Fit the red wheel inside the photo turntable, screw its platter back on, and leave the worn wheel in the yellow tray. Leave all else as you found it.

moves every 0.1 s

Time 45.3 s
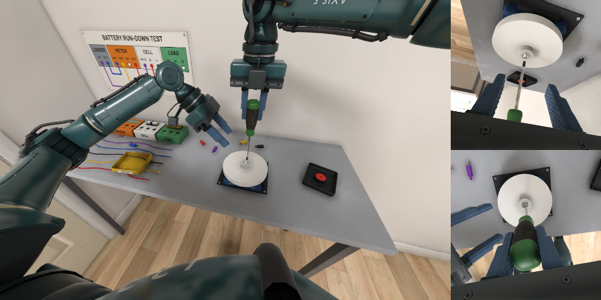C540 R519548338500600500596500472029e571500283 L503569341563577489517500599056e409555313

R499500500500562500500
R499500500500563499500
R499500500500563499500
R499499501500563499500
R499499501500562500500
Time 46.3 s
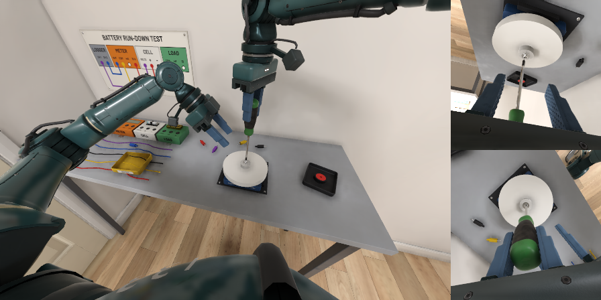C540 R518548339500600499431500428029e562491278 L503569341563577489517500599056e409555313

R500500500500520500500e478485486
R501498500501508500500
hold
R501500501500500500500
hold
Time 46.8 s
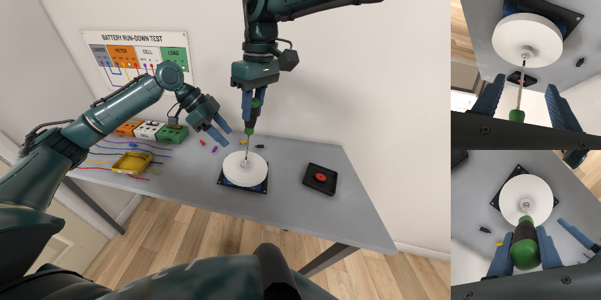C540 R518548339500600500422500437029e557487274 L503569341563577489517500599056e409555313

hold
R500502499
R500504499
R500505500
R500506500
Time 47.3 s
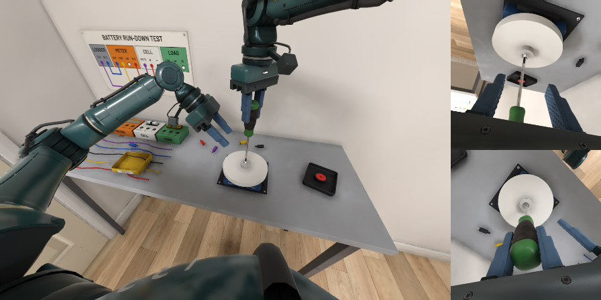C540 R518550339500600500422500437029e557487275 L503569341563577489517500599056e409555313

R500506500e497499499
R500506499500499500500
R499505499499487500500
R499505499499471500500
R499505499499454501500
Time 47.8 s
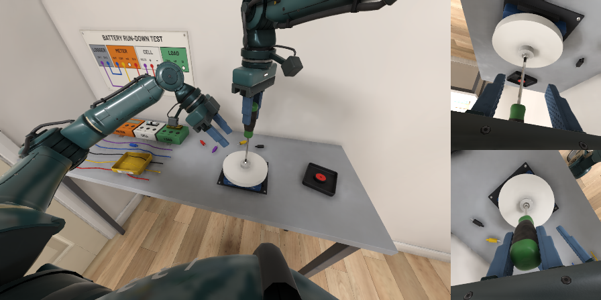C540 R518551339500600501442501419029e557487275 L503569341563577489517500599056e409555313

R500505498499444501500
R500505498499438501500
R500505498498436500500
R500505498498437500500
R501505498498436500500e511511508
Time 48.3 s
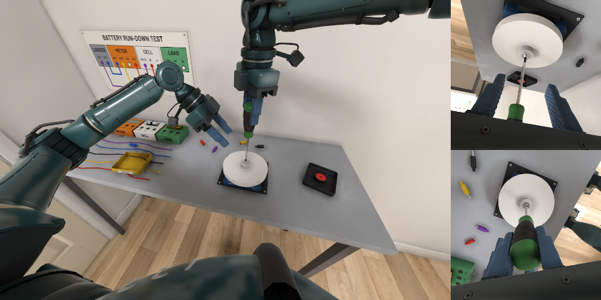C540 R518551339500600501544501410029e565492279 L503569341563577489517500599056e409555313

R502505497498436500500e510511507
R502505498498436500500e510512507
R502505498498437499500
R503505499498437499500
R503505499498436499500
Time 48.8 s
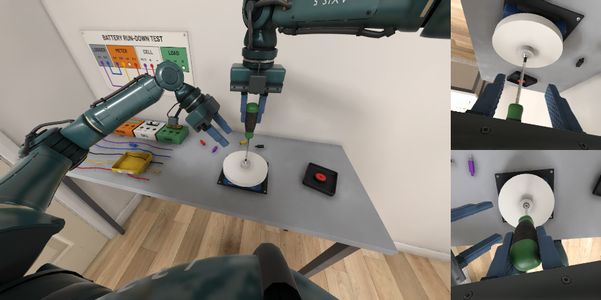C540 R518550338499600501600501501029e570497282 L503569341563577489517500599056e409555313

R503505500498437499500
R503505500499437499500
R503505500499437499500e504511506
R503505501499436499500e503510505
R503505502499437499500
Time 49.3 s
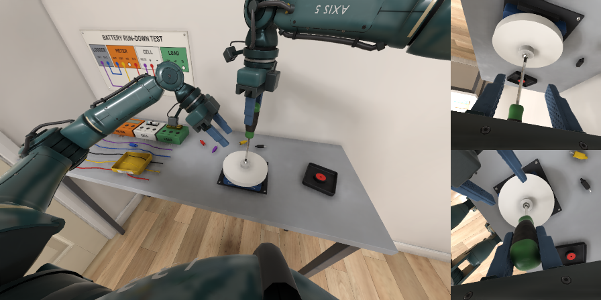C540 R519550338499600500542500591029e573502285 L503569341563577489517500599056e409555313

R502505502499437499500
R502505502500437499500
R501505502500436499500
R501505502500437499500
R500505502500436499500e499508504
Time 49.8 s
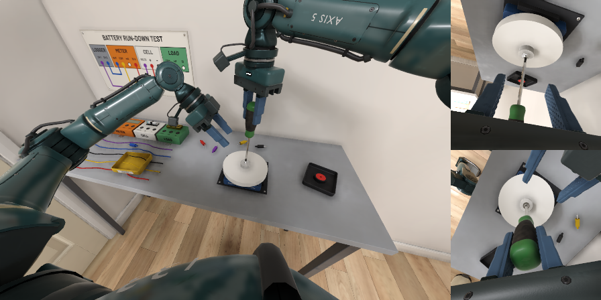C540 R519550339499600500438500578029e574508288 L503569341563577489517500599056e409555313

R500505502500436500500e500507503
R500505502500437500500
R499505502500437500500
R499505501500437500500
R499505501500437500500
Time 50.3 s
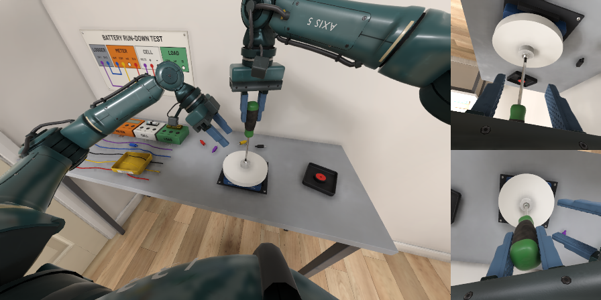C540 R518550339500600500402500478029e573512289 L503569341563577489517500599056e409555313

R499505500500448500500
R500505500500461500500
R499504500500470500500e501514505
R500500501499482501500e499515506
R500494501499496501500
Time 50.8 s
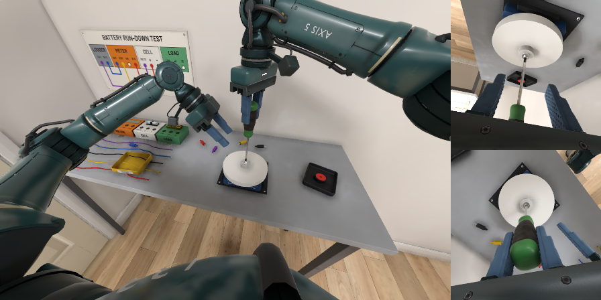C540 R518550339500600500428500430029e573516291 L503569341563577489517500599056e409555313

R501492501500514501500
R500494500501530500500
R501498500500545500500e500488496
R501500500500556500500
R502499500500561500500
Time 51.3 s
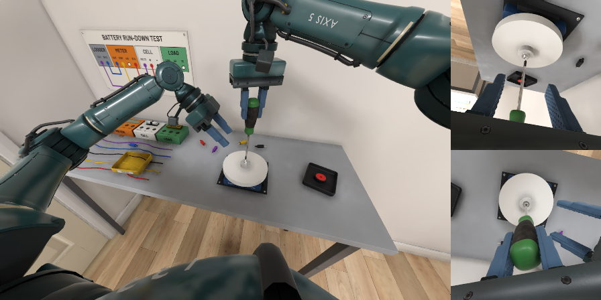C540 R518548339500600500400500494029e573513290 L503569341563577489517500599056e409555313

R502500500500562500500
R502499500500563500500
R501500499500563500500e500490496
R501500499500563499500
R501500499501563499500
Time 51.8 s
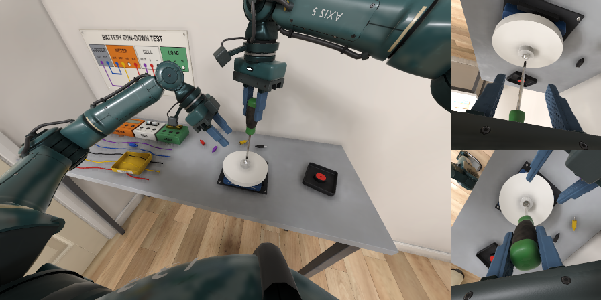C540 R519548339500600499450501587029e573509288 L503569341563577489517500599056e409555313

R500500499501563500500
R501500498500563500500
R500500498500562500500
R500499499500563499500
R499499499501562499500e497488495
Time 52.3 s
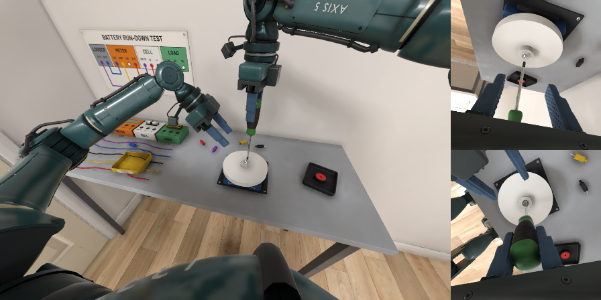C540 R519548338500600499556500583029e573505286 L503569341563577489517500599056e409555313

R499500499501563500500
R499500499500563500500
R499500499500562500500
R498500500500562499500
R498500500500563499500e493489493
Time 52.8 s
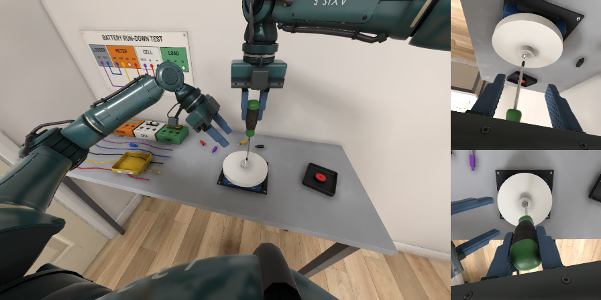C540 R519548338500600500599500486029e571500284 L503569341563577489517500599056e409555313

R499499500500563500500
R499499500501562500500
R499500501500562499500
R499500501500563499500
R499500501500564499500
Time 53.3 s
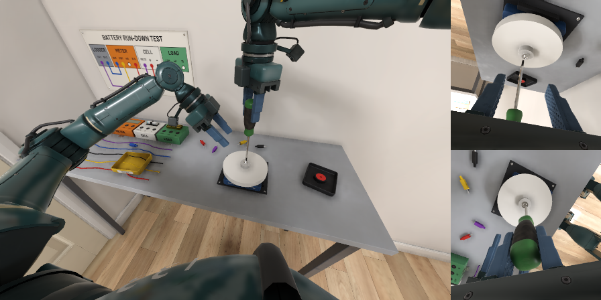C540 R518548338500600500530500405029e567495281 L503569341563577489517500599056e409555313

R500499501500563499500
R501499502500562500500
R500500502500562500500
R500500501500550499500e489491493
R500500500500538499500e487489491
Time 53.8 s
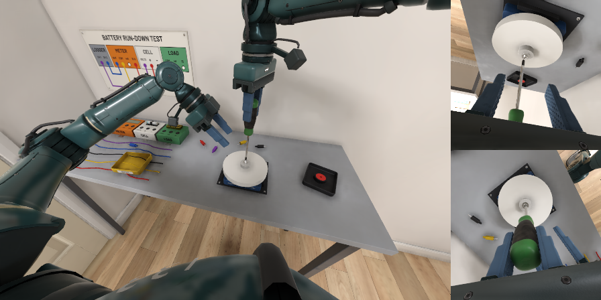C540 R518548339500600499436500423029e562491278 L503569341563577489517500599056e409555313

R500499500500527500500e480486487
R501499500500515500500
hold
hold
R501503500
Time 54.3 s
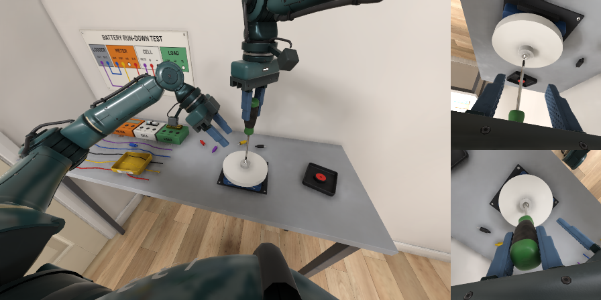C540 R518548339500600500422500437029e557487275 L503569341563577489517500599056e409555313

R500505500
R500506500
R500506500
R500506500e498499499
R500506499500498500500e498499499
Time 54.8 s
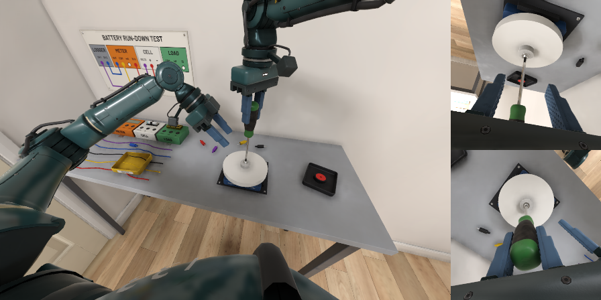C540 R518550339500600500423500437029e557487275 L503569341563577489517500599056e409555313

R500505499500484500500
R500506499499467500500
R500506499499452500500
R500506499499442500500
R500506498499438500500
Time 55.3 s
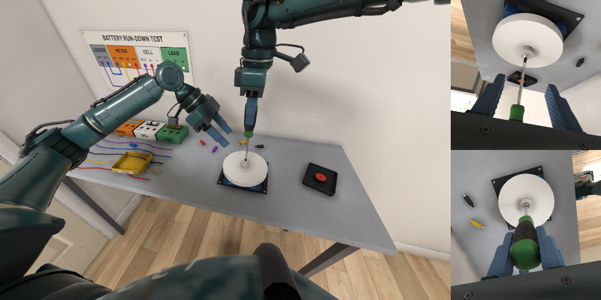C540 R518550339500600501483501401029e561489277 L503569341563577489517500599056e409555313

R500506498498436500500
R501506498498436500500e511511508
R502506498498436500500
R502506498498436500500
R502506498498436499500
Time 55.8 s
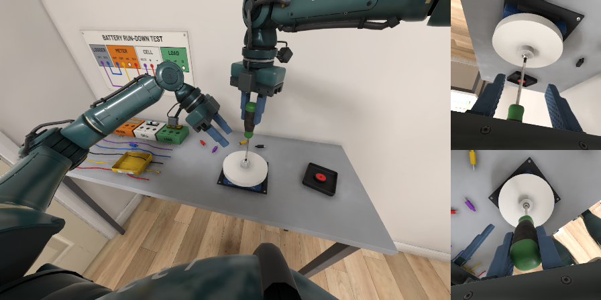C540 R518550339499600501582502442029e567494280 L503569341563577489517500599056e409555313

R503506498498436499500
R503506499498437499500
R503506499498436499500e506512507
R503506500499437499500e504511507
R503506500499436499500e504512507
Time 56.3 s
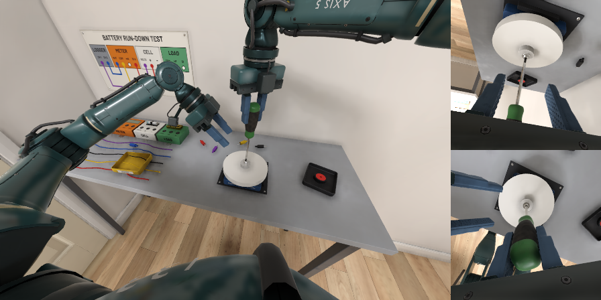C540 R519550338499600501588501548029e572499283 L503569341563577489517500599056e409555313

R503505501499437498500
R503505501499436498500
R503505502499437499500
R503505502500437499500
R502505502500436499500
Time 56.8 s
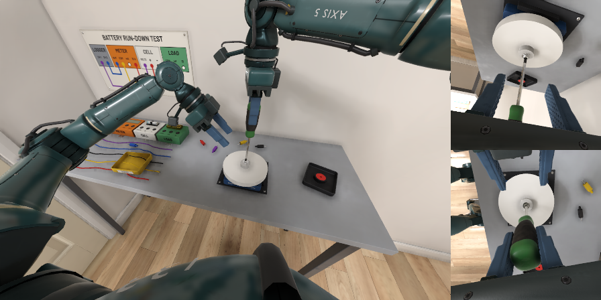C540 R519550339499600500495500600029e574505286 L503569341563577489517500599056e409555313

R501505502500437499500e500508504
R501505503500437499500
R500505502500437499500
R500505502500437499500
R500505502500436500500
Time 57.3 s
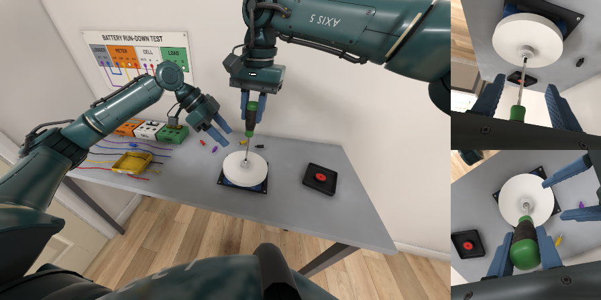C540 R519550339500600500408500540029e573510288 L503569341563577489517500599056e409555313

R500505502500436500500
R500505501500436500500
R499505501500439500500e501506502
R499505501500453500500
R500505501500466500500
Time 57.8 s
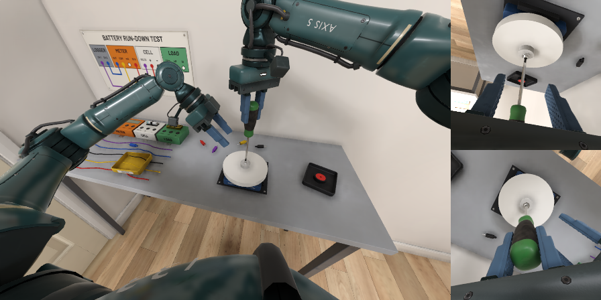C540 R518550339500600500416500446029e573513290 L503569341563577489517500599056e409555313

R499505500500473500500e501514505
R500502500500482500500e500519507
R500496501
R501493501500509501500
R501493500500525500500e499488496
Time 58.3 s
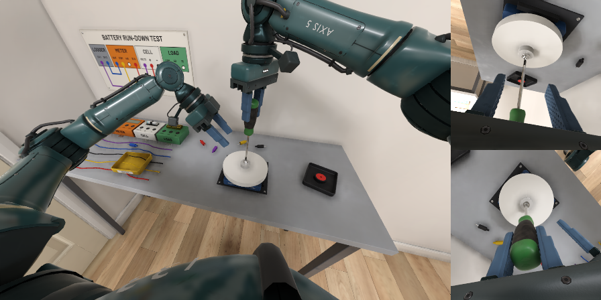C540 R518548339500600500422500437029e573517291 L503569341563577489517500599056e409555313

R501497500500541500500e500486495
R501499501500553500500
R501500501500560500500
R502499500500562500500
R502499500501563499500
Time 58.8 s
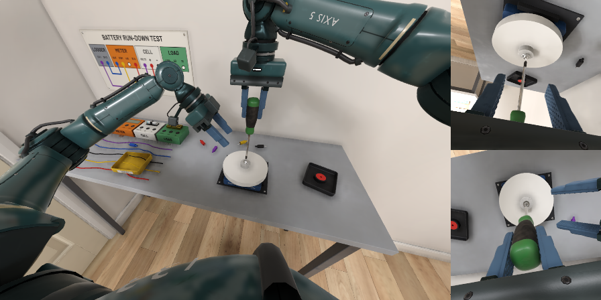C540 R519548339500600500405500531029e573512289 L503569341563577489517500599056e409555313

R501500499501563499500
R501500499500562500500
R501500499500562500500
R501500499500563500500
R500500499501563500500
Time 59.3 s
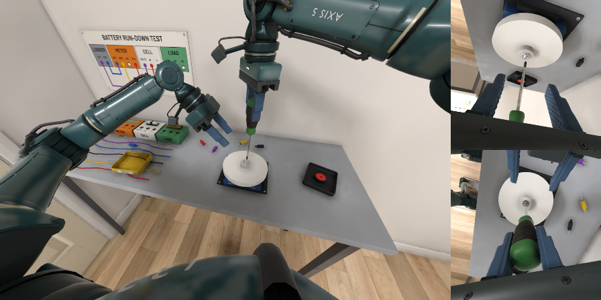C540 R519548339500600499486501599029e573509288 L503569341563577489517500599056e409555313

R500500499501563500500e500489495
R500499498500562500500
R500500498500556500500
R500500499500548499500
R500500500500532499500
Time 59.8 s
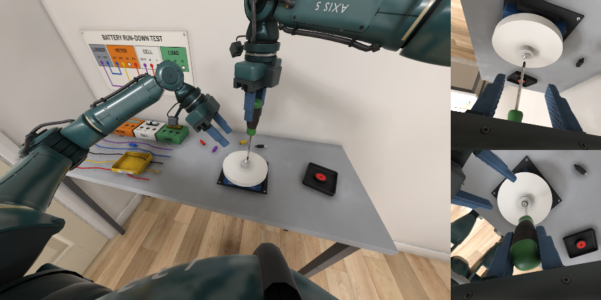C540 R519548338500600500573500568029e573505286 L503569341563577489517500599056e409555313

hold
R500500500500503500500
R500500500
hold
R500499499500505500500
R499499497500512500500
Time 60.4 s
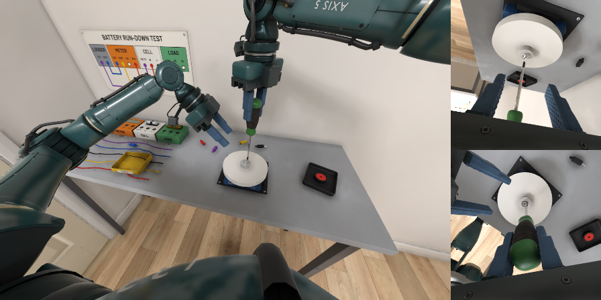C540 R519548338500600500581500559029e572504286 L503569341563577489517500599056e409555313

R499499497500527500500
R498500498501545500500
R497500500501557500500
R497499500500561499500e492488494
R498499501500560500500
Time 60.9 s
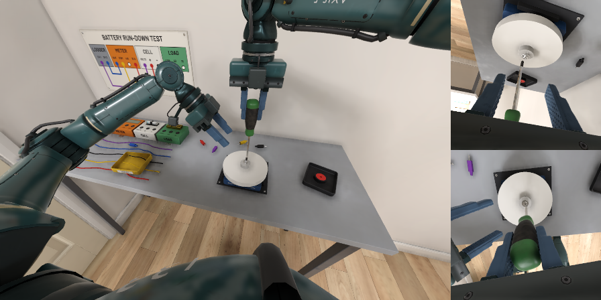C540 R518548337500600500597500477029e571500284 L503569341563577489517500599056e409555313

R498499502500561500500
R499500502500561500500
R499500502500561499500
R499500502500561499500
R500500503500561499500
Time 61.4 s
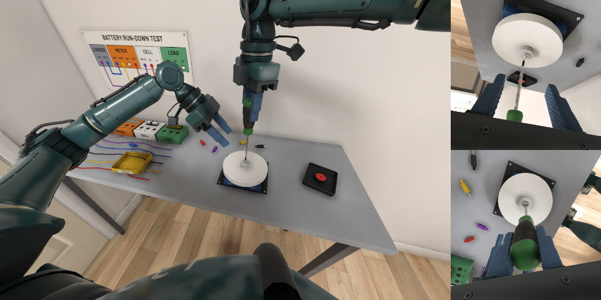C540 R517548339500600500524500403029e567496281 L503569341563577489517500599056e409555313

R501500502500551500500
R501499501500534500500
R500499500500518500500e495495497
hold
hold
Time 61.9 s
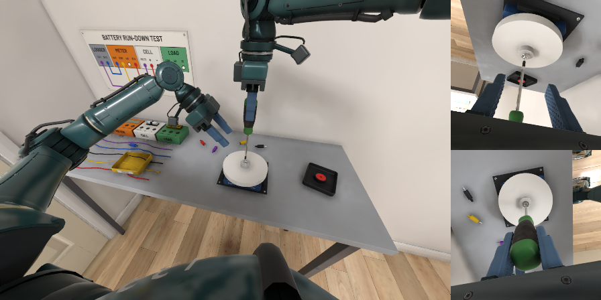C540 R518548339500600500481500402029e564493280 L503569341563577489517500599056e409555313

hold
R501503500
R501505499
R501507499
R500506500
R500506500
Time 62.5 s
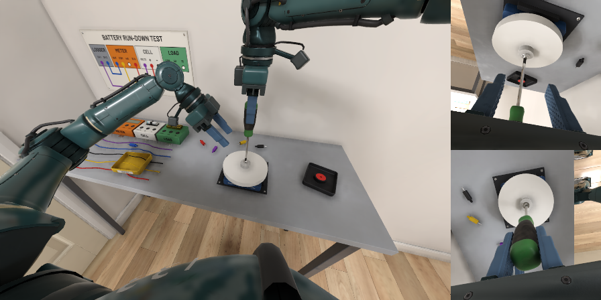C540 R518550339500600500481500402029e565493280 L503569341563577489517500599056e409555313

R500506499500498500500
R500507499499488500500
R500507499499475500500
R500507499499458500500
R501507498499445500500
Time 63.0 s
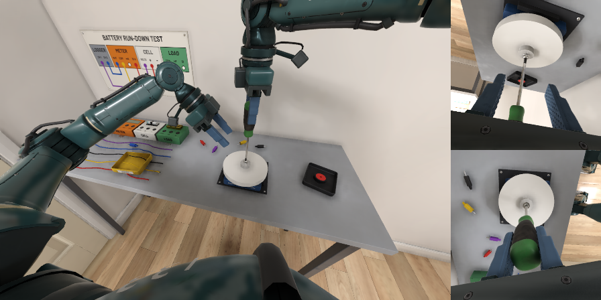C540 R518550339500600501513501401029e567495281 L503569341563577489517500599056e409555313

R502507498498438500500
R502507498498437500500
R503507498498436500500
R503506498498436499500
R503506499499437499500e504510506
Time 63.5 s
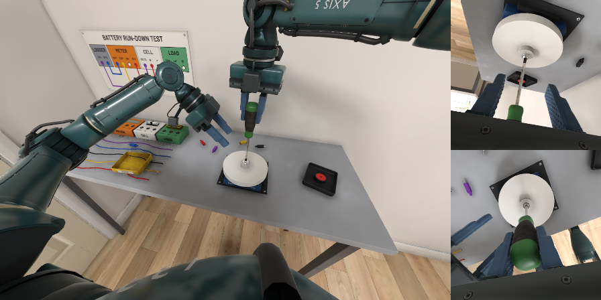C540 R518550338499600501594502467029e572501284 L503569341563577489517500599056e409555313

R504506500499436498500
R504506500499436498500
R504506501499437498500
R504506502499436498500
R504506503499436498500
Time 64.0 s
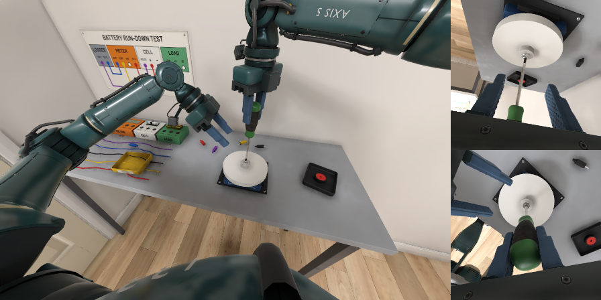C540 R519550338498600500570501571029e574506286 L503569341563577489517500599056e409555313

R504506503500437498500
R503506503500437498500
R502506503501437498500e500507503
R502506504501436498500e498506503
R501506504501437499500e498507504
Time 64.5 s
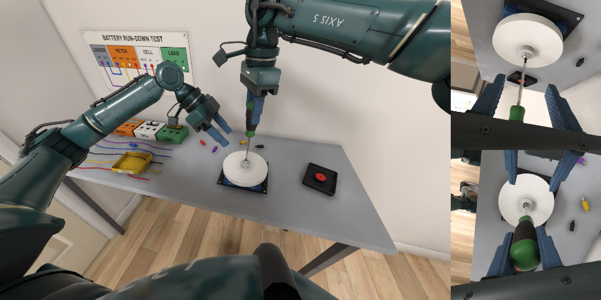C540 R519550339498600499467500594029e574510288 L503569341563577489517500599056e409555314

R500506504501437499500
R500506504501437499500
R499506503501437499500
R499506503501436500500
R499506502501439500500
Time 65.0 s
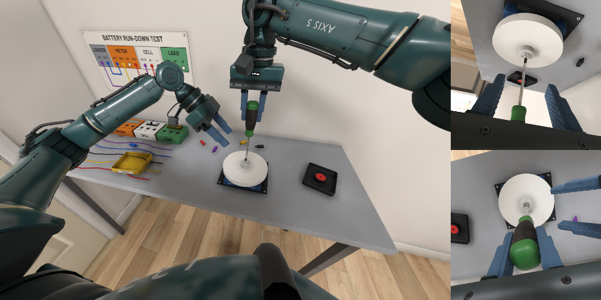C540 R519550340500600499401500512029e573514290 L503569341563577489517500599056e409555313

R499506502501450500500
R499506502501464500500
R499506502501479500500
hold
hold
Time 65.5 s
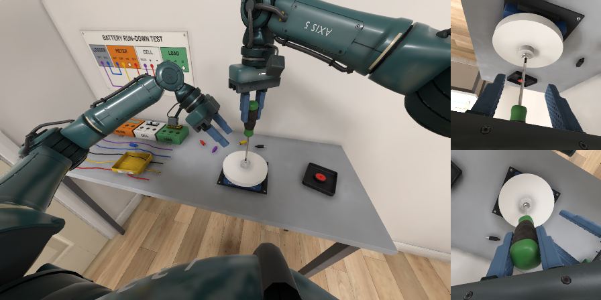C540 R518550340500600499409500458029e572515291 L503569341563577489517500599056e409555313

hold
R500500502
R500494502
R500485501
R503479499501501500500
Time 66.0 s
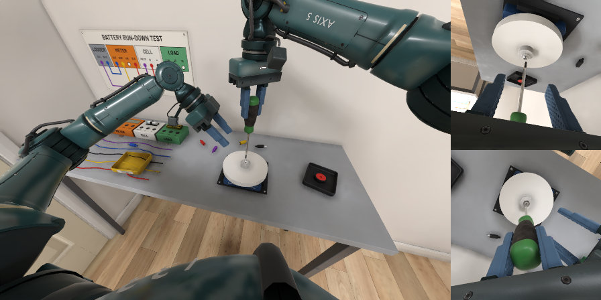C540 R518546340500600500409500458029e571514290 L503569341563577489517500599056e409555313

R515480489500507500500e514486492
R529484480500515500500e534481484
R542490470500522500500e550480475
R550496464500526500500e557482467
R554499461499529500500e558488463 L502503499501500503500
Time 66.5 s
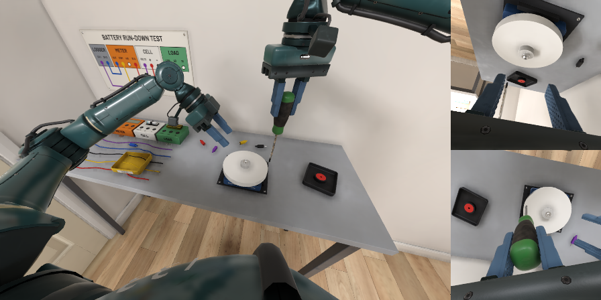C540 R537540327500600501400500490029e590505280 L503569341563577489517500599056e409555313

R555499460499529500500e555495461 L506506498501500507500
R554499460499529500500e551501459 L510511497502500513500
R555499460500529500500e548504455 L513515497503500518500
R554498461499529500500e543506453 L515516496504500521500
R555498461499529500500e539509450 L515517495504500523500
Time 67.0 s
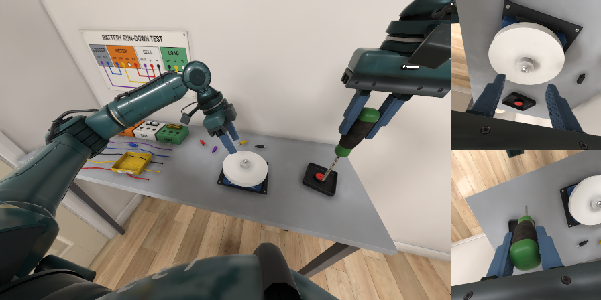C540 R565540306500600500409500541029e616505258 L509575339539592493517500599056e420551319

R555498461499529500500 L515518495504500524500
R554499461500529499500 L515518495504500524497
R555499461500529499500 L514521496504500522500
R553499462499528499500 L512523496503500518500
R548498466499525500500e515520456 L507525498502500511500
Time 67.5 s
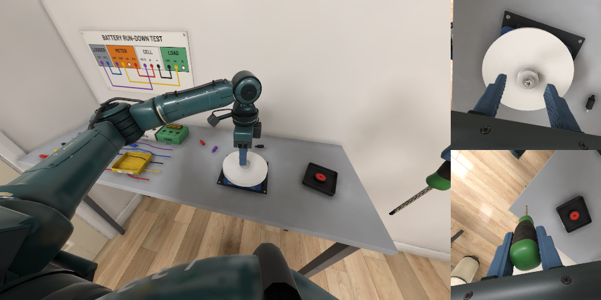C540 R593539286500600500441500580029e631515231 L516586337502600499517500599053e442545325

R541498472499522500500e509513460 L503525499501500505497
R530499479500516499500e504506468 L500523500
R519499486500511499500e501502478 L500518500500500500460
R510499494e500500489 L500510500500500499460
L499504499500500500460
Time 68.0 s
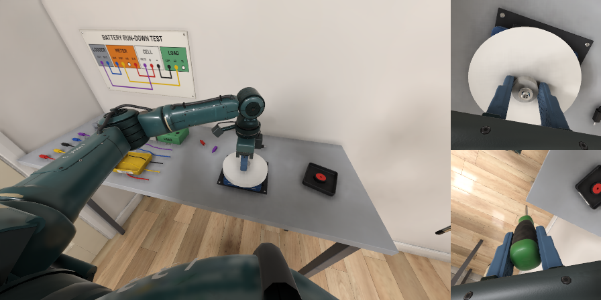C540 R605539278500600500459500591029e633519217 L516594338500600501517499599034e444549325

R500500500 L499503497499500500466
hold
hold
hold
L499495497
L499485497
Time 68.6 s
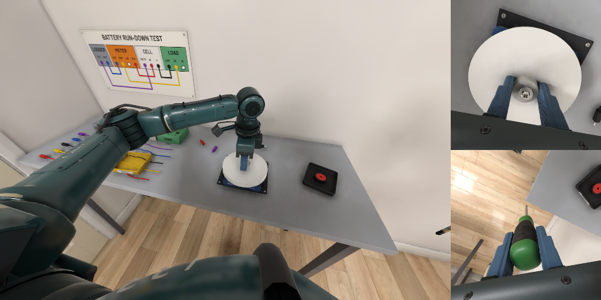C540 R605539278500600500459500591029e633519217 L516593338500600500516500599033e444549324

L499470498
L496462499
L479468502e483477500
L460480507e463478496
L447492510500500500500e451489492
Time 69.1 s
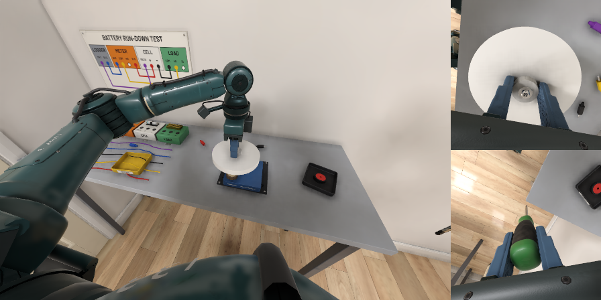C540 R604539278500600500459500591029e633519217 L505580339500600500517500599033e437540324

L443498511e449498488
L442501511
L443503511
L446509510
L454518509501500501500
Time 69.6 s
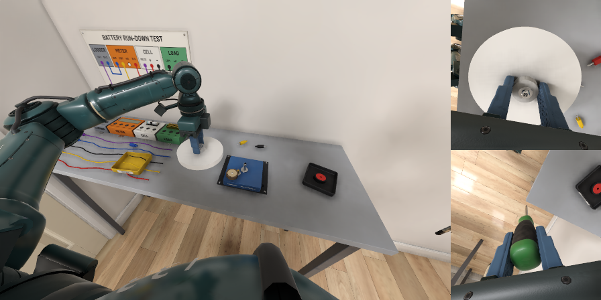C540 R605539278500600500459500591029e633519217 L476582344500600499517501599033e412541316

L470530506
L485538503
L495538501
L499531501e498509498
L500522500e499504499
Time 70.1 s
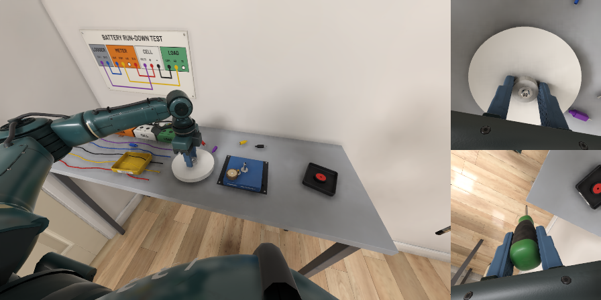C540 R605539278500600500459500591029e633519217 L470599345499600500517500599033e405548312

L500514500
L500507500
hold
hold
L500502500500500500519
hold
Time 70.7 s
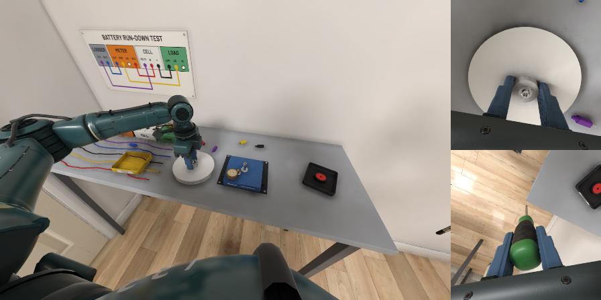C540 R604539278500600500459500591029e633519217 L470601345499600500517500599036e405548312

L500501500
hold
L500499500
L500492500
L501482500
